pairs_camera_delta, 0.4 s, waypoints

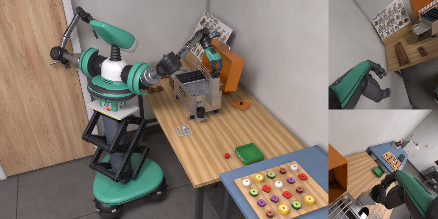R 298 -231 1829, 4 81 58, 57 46 -68, 19, tips 15 29 124, 23 62 125, 6 64 126, -10 42 56, -22 41 51. L -459 -527 2251, 4 81 58, -81 36 -46, 35, tips 15 -22 124, 24 -72 126, 6 -72 125, -10 -41 66, -22 -39 60. Base. Camera 1265, -4 -81 -58

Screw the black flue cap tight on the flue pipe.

R: position x=+0 y=-1 z=+0 rotation rx=+0.1 ry=-0.1 rz=+0.0 grip=+3 thumb thumb_x=+0 thumb_y=-1 thumb_z=+0 index index_x=+0 index_y=+2 index_z=+0 middle middle_x=+0 middle_y=+2 middle_z=+0 ring ring_x=-1 ring_y=-1 ring_z=+0 little little_x=+0 little_y=+0 little_z=+0 | L: position x=+0 y=+0 z=+1 grip=+1 thumb thumb_x=+0 thumb_y=+1 thumb_z=+0 index index_x=+0 index_y=+0 index_z=+0 middle middle_x=+0 middle_y=+0 middle_z=+0 ring ring_x=+0 ring_y=+0 ring_z=-1 little little_x=+0 little_y=+0 little_z=+0 | base forward=+0 left=+0 turn_left=+0.0
